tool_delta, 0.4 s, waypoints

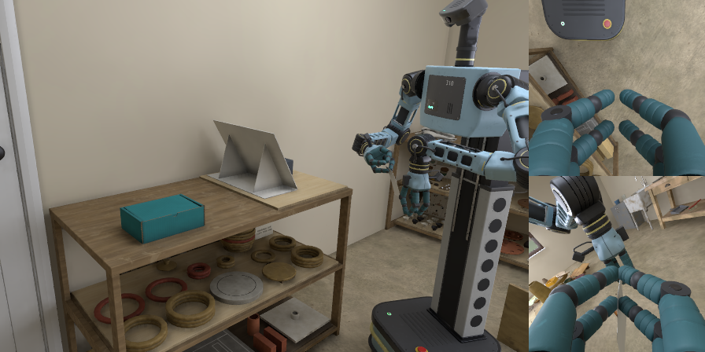R 451 366 1404, 20 15 -97, -87 47 -11, 0, tips 19 -5 130, 19 8 131, -19 8 131, -19 -5 131. L 498 474 1234, 0 100 0, 24 0 -97, 4, tips 19 10 131, 19 -10 131, -19 -10 131, -19 10 131. Base. Camera 565, 1 28 96, 100 -2 0

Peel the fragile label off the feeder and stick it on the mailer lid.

R500500500500500500501t500502499i500496498m500495498r500505498 L500500500501500500501t500501500i500500500m500499500r500500500 B507507495
